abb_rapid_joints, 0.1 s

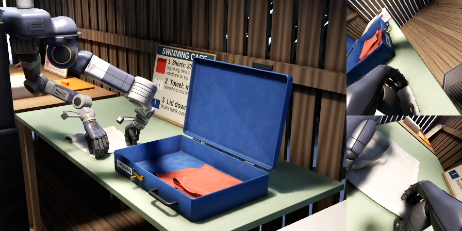R joints 32 59 -113 71 -73 29 120, 448 -13 17, 1 9 -100, 16 98 9, 45, tips 15 17 124, 21 77 126, 4 77 125, -13 78 122, -27 80 109. L joints 58 40 -126 101 51 -42 -32, 267 -3 17, 1 -1 -100, -2 100 -1, 46, tips 14 -16 124, 21 -78 125, 4 -78 125, -13 -77 122, -28 -80 109. Torso joints 699. Base. Camera -512 -1679 716, 56 78 -28, 81 -59 -1
T_ROB_R: MoveAbsJ [32.3,59.4,-113.5,71.1,-73.3,29.0,119.7], vmax, fine, tool0;
T_ROB_R: g_MoveTo 45.4;
T_ROB_R: Set_thumb [15.4,16.7,124.3];
T_ROB_R: Set_index [21.0,77.1,125.9];
T_ROB_R: Set_middle [3.9,77.2,125.1];
T_ROB_R: Set_ring [-12.8,77.8,121.5];
T_ROB_R: Set_little [-27.5,80.0,109.2];
T_ROB_L: MoveAbsJ [58.2,39.9,-126.4,100.5,50.9,-42.3,-31.6], vmax, fine, tool0;
T_ROB_L: g_MoveTo 46.3;
T_ROB_L: Set_thumb [14.0,-16.4,124.4];
T_ROB_L: Set_index [21.2,-77.7,125.3];
T_ROB_L: Set_middle [4.2,-77.8,125.5];
T_ROB_L: Set_ring [-12.9,-77.4,121.9];
T_ROB_L: Set_little [-27.8,-80.0,109.3];
Set_torso [699.2];
Set_base [0.0,0.0,0.0];

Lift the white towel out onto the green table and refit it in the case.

T_ROB_R: MoveAbsJ [32.6,58.5,-113.2,70.6,-73.1,29.1,118.3], vmax, fine, tool0;
T_ROB_R: g_MoveTo 46.3;
T_ROB_R: Set_thumb [14.4,16.3,124.6];
T_ROB_R: Set_index [20.9,77.7,125.8];
T_ROB_R: Set_middle [4.0,77.8,125.2];
T_ROB_R: Set_ring [-12.7,77.9,121.5];
T_ROB_R: Set_little [-27.5,79.2,109.3];
T_ROB_L: MoveAbsJ [59.4,40.0,-128.5,101.3,50.3,-41.7,-31.1], vmax, fine, tool0;
T_ROB_L: Set_thumb [16.0,-16.8,124.5];
T_ROB_L: Set_index [21.1,-78.4,125.3];
T_ROB_L: Set_middle [4.2,-77.5,125.4];
T_ROB_L: Set_little [-27.7,-80.1,109.3];
Set_base [0.1,0.2,0.0];
